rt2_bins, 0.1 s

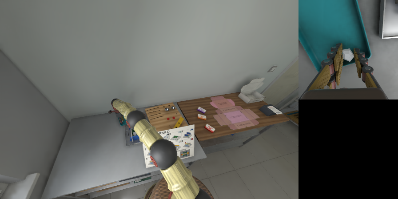R 731 416 887, -1 0 -100, -100 -8 1, 24. Base. Camera 64 190 1833, 71 -8 -70, -10 -99 1

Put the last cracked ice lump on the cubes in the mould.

0 128 128 131 128 127 128 223 128 128 128
